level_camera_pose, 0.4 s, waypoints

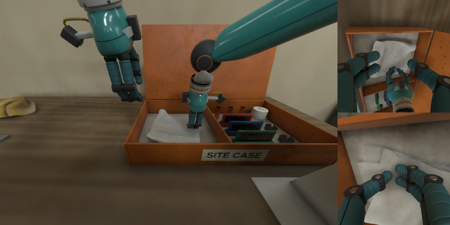R 87 235 367, 0 95 30, -1 30 -95, 4, tips 0 -11 145, 12 10 147, -12 10 147. L -79 76 275, 9 91 40, -1 -40 92, 45, tips 0 32 145, 12 -30 147, -12 -30 147. Base. Head 0 28. Camera 268, 0 47 88, 100 0 0
R522559342500595530499530405004t500500500i500500500m500500500 L480519319509591540499460592045t500500500i500500500m500500500 B500500500 E500500

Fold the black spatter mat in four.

R521559344500595530499530405005 Lt500499500
